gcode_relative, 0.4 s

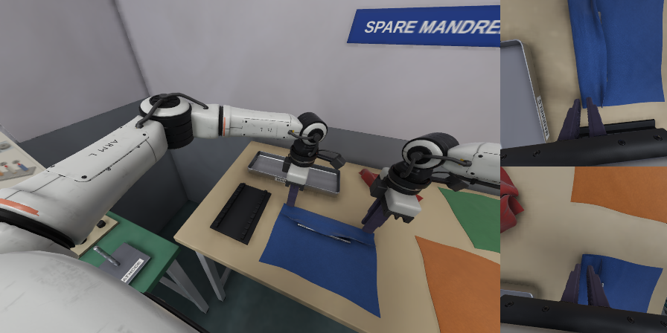R 527 -163 891, -1 0 -100, -100 -3 1, 14. L 524 60 890, -1 0 -100, -100 -4 1, 14. Base. Head 25 40. Camera 148 36 1330, 69 32 -64, 42 -91 0

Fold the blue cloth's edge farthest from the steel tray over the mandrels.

T1 G91 G1 X-15.1 Y-0.1 Z-13.9 A0.0 B0.3 C0.0 S14.1
T2 G91 G1 X-16.2 Y0.3 Z-14.0
